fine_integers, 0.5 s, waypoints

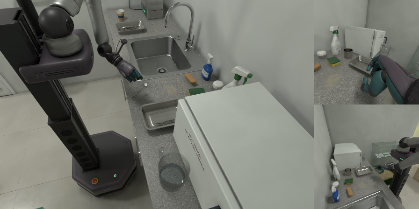R 368 -8 144, 60 -14 -79, 20 -93 32, 10, tips 17 29 106, 18 64 108, 6 43 74, -10 40 66, -22 39 60. Camera 237 -760 802, 19 63 -76, 96 -27 1
36754,-807,14431,27264,4271,8749,970,1724,2912,10619,1788,6423,10823,598,4341,7429,-995,4004,6634,-2162,3933,5982

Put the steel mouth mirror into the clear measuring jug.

34517,2002,3323,30265,10766,6140,949,1722,2906,10620,1777,6435,10828,590,4359,7372,-1005,4026,6606,-2107,3895,5900
